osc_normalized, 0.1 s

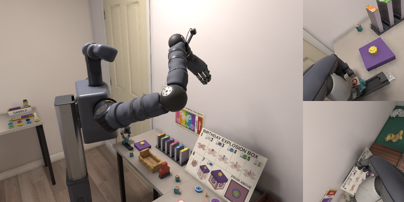R 540 -178 667, 41 61 -68, 54 -76 -36, 96, tips 15 -12 123, 21 106 124, 4 106 125, -13 107 122, -28 104 102. L 258 339 79, 2 -9 -100, -96 -28 1, 8, tips 15 -30 124, 16 -62 125, 7 -45 63, -10 -42 56, -22 -42 51. Camera -42 -1082 919, 32 88 -35, 94 -35 -2

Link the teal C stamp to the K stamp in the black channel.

[0.000, 0.000, 0.000, 0.000, 0.000, 0.000, -1.00, 0.000, 0.000, 0.000, 0.000, 0.000, 0.000, 0.000, 0.000, 0.000, 0.000, 0.000, 0.000, 0.000, 0.000, 0.000, 0.000, 0.000, 0.000, 0.000, 0.000, 0.000, 1.00, 0.000, 0.000, 0.000, 0.000, 0.000, 0.000, 0.000, 0.000, 0.000, 0.000, 0.000, 0.000, 0.000, 0.000, 0.000]
